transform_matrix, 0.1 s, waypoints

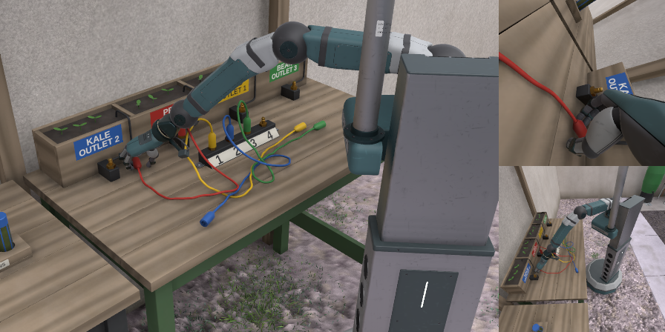R 214 748 866, 40 18 -90, -30 95 5, 35, tips 15 22 124, 21 72 125, 4 72 125. Base. Camera -1225 361 1783, 85 4 -53, 6 -100 1
matrix: -0.862 -0.305 0.404 0.214 -0.252 0.951 0.180 0.748 -0.439 0.054 -0.897 0.866; gripper: 0.035; thumb: 0.015 0.022 0.124; index: 0.021 0.072 0.125; middle: 0.004 0.072 0.125
base: 0.000 0.000 0.000

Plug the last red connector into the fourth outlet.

matrix: -0.864 -0.302 0.402 0.214 -0.250 0.952 0.178 0.748 -0.436 0.054 -0.898 0.866; thumb: 0.015 0.021 0.124; middle: 0.003 0.072 0.125
